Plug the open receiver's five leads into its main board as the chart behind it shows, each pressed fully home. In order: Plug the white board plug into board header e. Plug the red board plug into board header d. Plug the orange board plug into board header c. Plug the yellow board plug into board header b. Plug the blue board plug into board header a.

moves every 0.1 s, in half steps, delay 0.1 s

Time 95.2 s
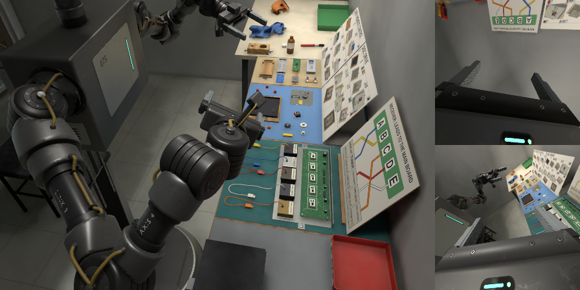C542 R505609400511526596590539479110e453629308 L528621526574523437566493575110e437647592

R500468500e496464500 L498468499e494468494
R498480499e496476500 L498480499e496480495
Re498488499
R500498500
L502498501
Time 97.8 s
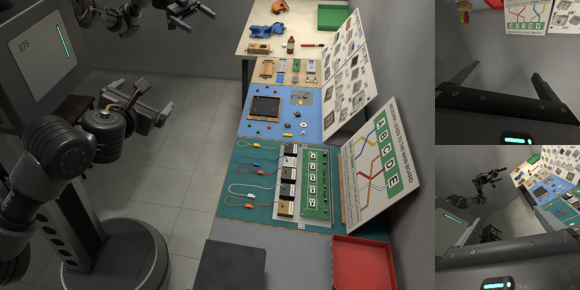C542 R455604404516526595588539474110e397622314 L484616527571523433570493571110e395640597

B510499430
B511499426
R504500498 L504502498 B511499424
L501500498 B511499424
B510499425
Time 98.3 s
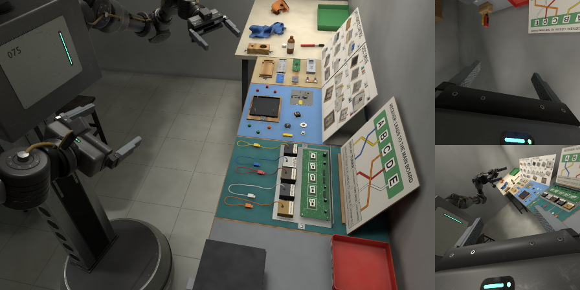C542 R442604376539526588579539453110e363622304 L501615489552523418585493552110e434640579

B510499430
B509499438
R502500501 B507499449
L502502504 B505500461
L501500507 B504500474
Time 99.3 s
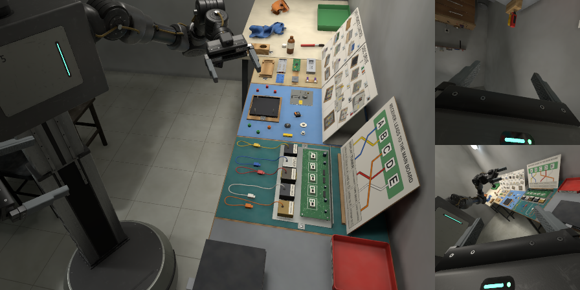C542 R420603351563526573562539432110e324622304 L509615442526523406597493525110e470640547

hold
hold
hold
L500500500
hold
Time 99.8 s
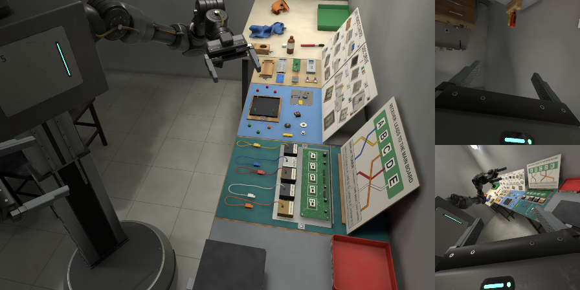C542 R420603351563526573562539432110e324622304 L509615442526523406597493525110e470640547

hold
hold
L500500496497500501500
L503498490495500501500
L510498483490498501500e499510495
L517498475486496501500e496514491
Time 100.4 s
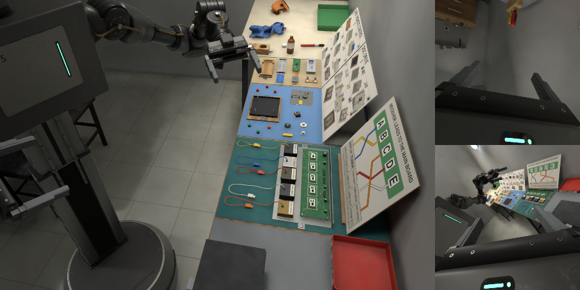C542 R420603351563526573562539432110e324622304 L509615440526521406597494525110e470641547

L522502466482496503500e495522485
L526504462478492506500e493528480
L533510459474488508500e491534476
L539520456473484510500e489540471
L545532457475482511500e487542467
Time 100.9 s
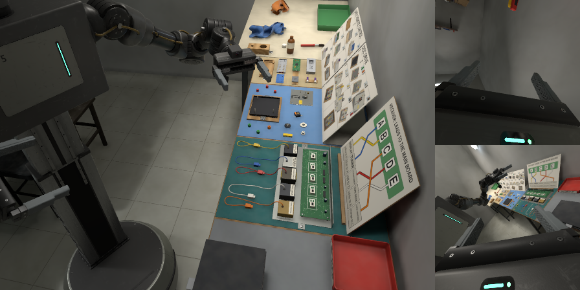C542 R420603351563526573562539432110e324622304 L516616431532505405595504532110e469646543

L550546457476478514500e486544464
L550564457478472518500e483546461
L544582459483468522500e481548457
L538600462489468524500e480546454
L530616467496466523500e480544454
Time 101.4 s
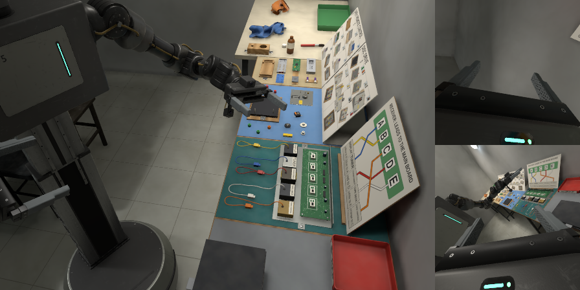C542 R420603351563526573562539432110e324622304 L528632420552496415583525550110e466657533

L524626482504460521500e481538457
L524628507515456518500e481530464
L521624535525454517500e483524474
L515618555532456516500e486518480
L504616566537458519500e487516486
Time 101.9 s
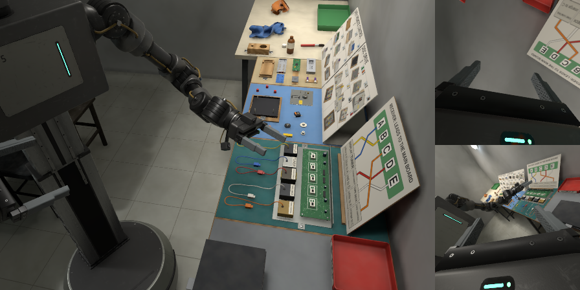C542 R420603351563526573562539432110e324622304 L535663420578514440555529578110e461665524

L493610569536464521500e489512487
L480604567536470523500e488512489
L472594562531476522500e490510490
L467584557527480522500e492510491
L468570548523484520500e492508491
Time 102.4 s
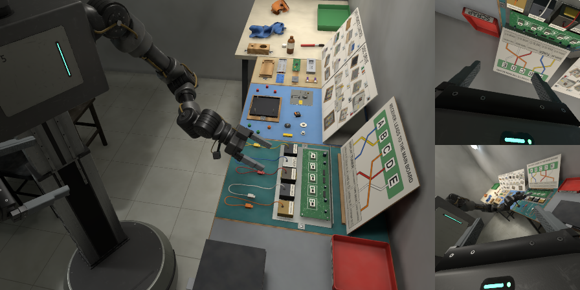C542 R420603351563526573562539432110e324622304 L531690437585542470528510595110e459668521

L469556538520488518500e493506492
L475540527514492515500e495504493
L485526519508494509500e499504495
L492512509
hold
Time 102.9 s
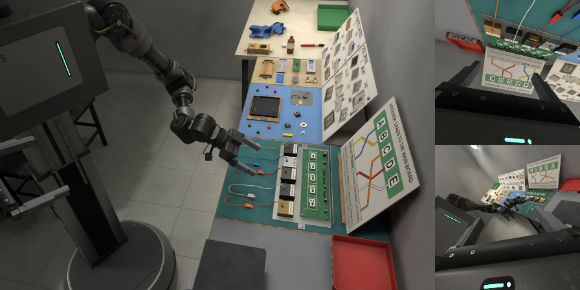C542 R420603351563526573562539432110e324622304 L525701445581556483520500598110e457669520

L500500500
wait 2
L494522494502502501460
L486548488501502503460
L480574479501504507460
L476588477501506510460
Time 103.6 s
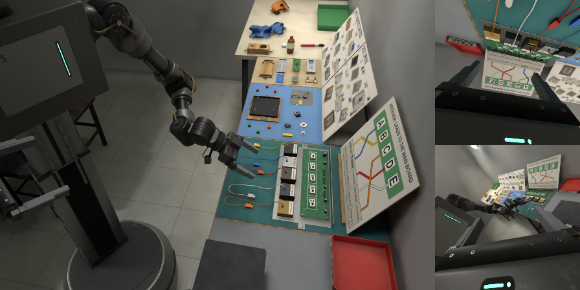C542 R420603351563526573562539432110e324622304 L524706444581556483521500598106e456670519

L477592480502508508460
L481586485501506505460
L489568491500504504464
L496550495
L498530499
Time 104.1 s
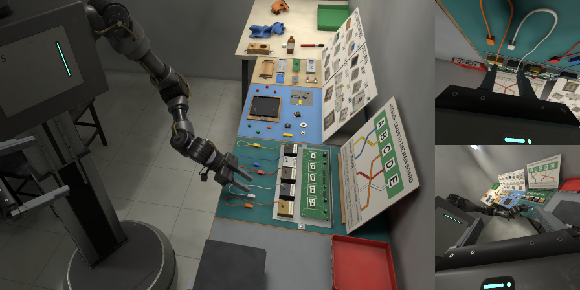C542 R420603351563526573562539432110e324622304 L519727439577561480525500597034e451674516

L500514500500500500500
L500504500
hold
hold
L503512499
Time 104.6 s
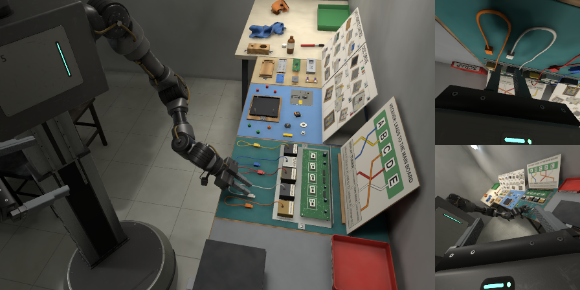C542 R420603351563526573562539432110e324622304 L519731439576561480525500597027e450674515

L508524498
L510532499
L507530499
L503524499
L501516498
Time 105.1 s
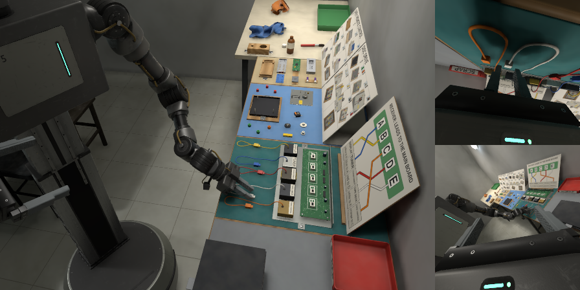C542 R420603351563526573562539432110e324622304 L521738439576561480525500597027e450675512

L500508500
hold
hold
L500500500500500500473
hold
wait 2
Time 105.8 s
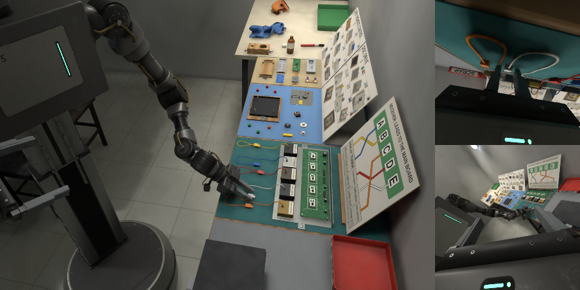C542 R420603351563526573562539432110e324622304 L521739438576561480525500597026e450676511

hold
hold
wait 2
L503476499
L505446499
L513412498497498501500e517486523
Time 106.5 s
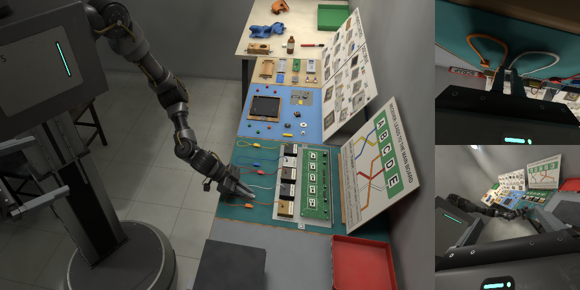C542 R420603351563526573562539432110e324622304 L521736438576561480525500597014e451675513

L523396497491490504500
L537404491465470512500
L549426487441448519500
L552452486428436526500
L552470486423430525500e456536424
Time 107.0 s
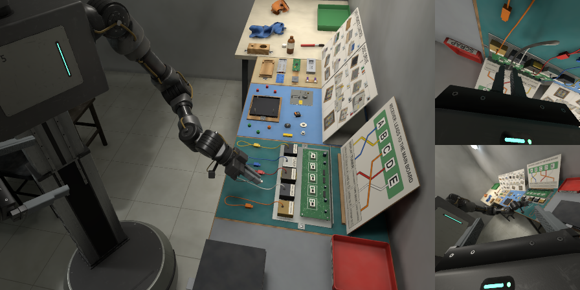C542 R420603351563526573562539432110e324622304 L528716437575563481505523597014e452674513

L551484488423428525500e451536403
L549492487425426526500e459530389
L548496488426426525500e474518384
L549498487429424524500e485506381
L551498488429424524500
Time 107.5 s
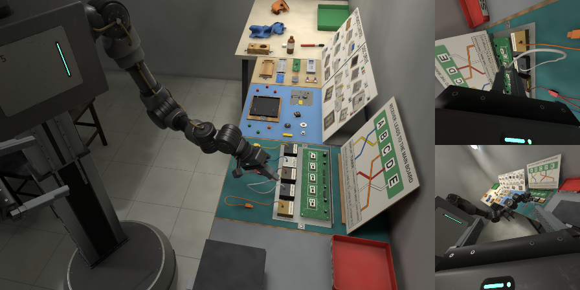C542 R420603351563526573562539432110e324622304 L541711433570569483443569545014e442682489

L551498488429422524500
L551498488432422523500
L550500485432420523500
L552502486434418522500
L552508486434418522500
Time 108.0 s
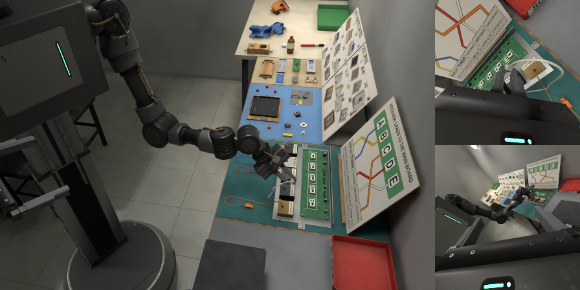C542 R420603351563526573562539432110e324622304 L554711430565574485429553454014e445676460

L555518488437420522500
L556532486442426520500
L550548489460446514500
L542564492477466508500
L527564497489484503500
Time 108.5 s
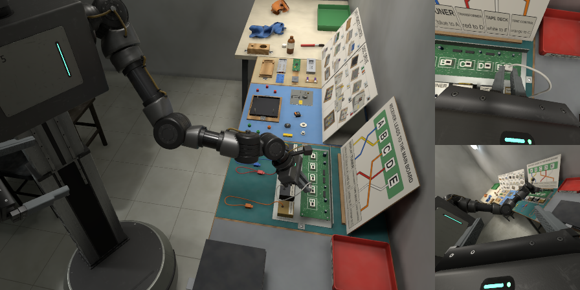C542 R420603351563526573562539432110e324622304 L568718425560579487472505404014e460661443

L514550499
L506530501
L503516502
hold
hold
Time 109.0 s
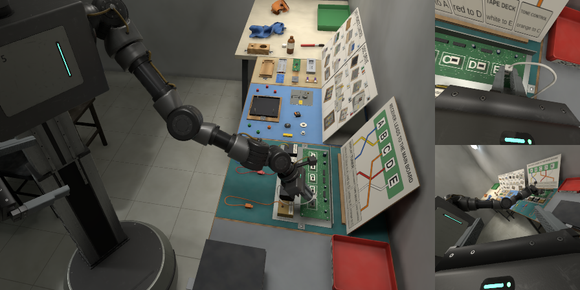C542 R420603351563526573562539432110e324622304 L571729424560579487479500402014e469657446

hold
hold
L499506502
L498510499
L498512499
L500510500
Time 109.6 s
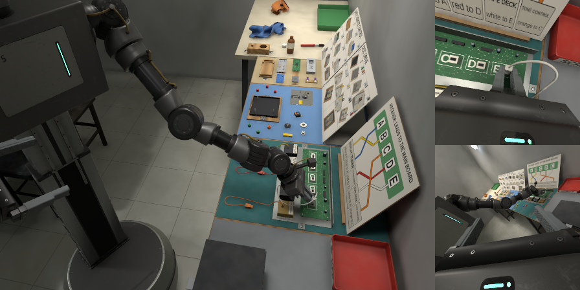C542 R420603351563526573562539432110e324622304 L571731425560579487479500402014e469657446

L500510500
L500508500
L500510500
L500512500
L502512501
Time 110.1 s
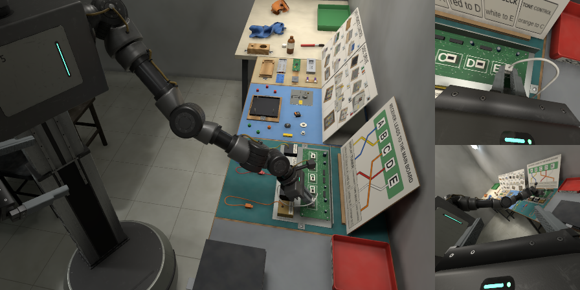C542 R419603351563526573562539432110e324622304 L571733425561578487479500402014e471656447

L502516501
L502518501
L502520501
L502520501
L502520501
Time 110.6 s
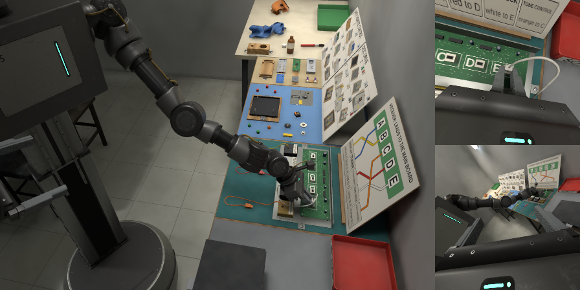C542 R419603351563526573562539432110e324622304 L571734425561578487479500402014e472656448

L500518500
hold
L500512500
L500506500
L500500500
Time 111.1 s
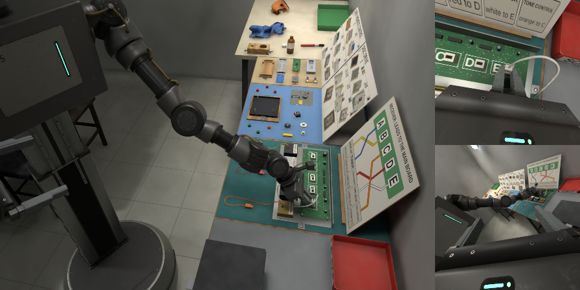C542 R419603351563526573562539432110e324622304 L571734425561578487479500402014e472656449

L500496500
hold
hold
L500496500500500500513
hold
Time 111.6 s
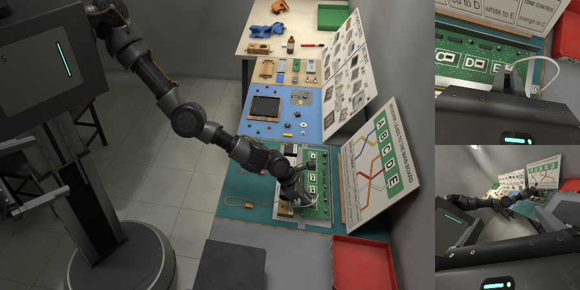C542 R420603351563526573562539432110e325622304 L571734425560579487479500402014e471656448

hold
hold
L497498501
L486482504
L471458506e435530468
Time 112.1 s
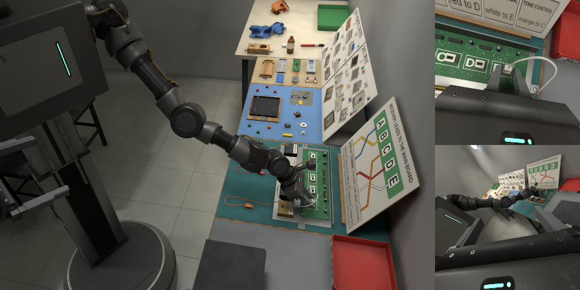C542 R420603351563526573562539432110e324622304 L571733425560579487479500402027e471656448

L451426509e414534458
L441404515505506499500e411532466
L438412529523530492500
L442436545543558485500
L453468549558576480500
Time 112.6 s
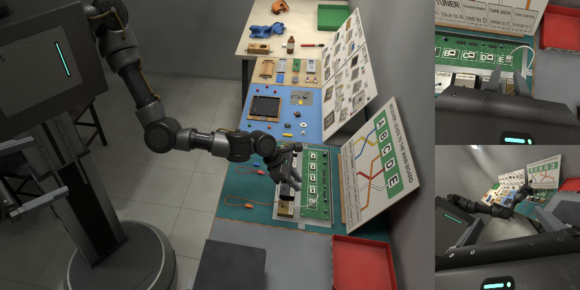C542 R419603350563526573562539432110e324622304 L558714429561578487466511407027e451665442

L464488546566584478500
L469500542568586477500
L470502540571586476500e466542607
L470504540569584475500
L470504540570582473500
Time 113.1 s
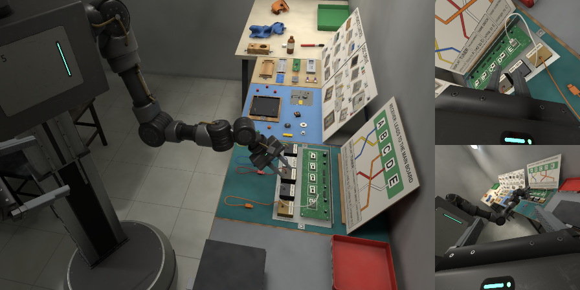C542 R420603351563526573562539432110e325622304 L549711441566573484426561473027e440680466

L472504541570580473500
L472504541572580474500e491502629
L471506543572578474500e497492630
L470506540573578473500e504480634
L471510539574576471500e514468632
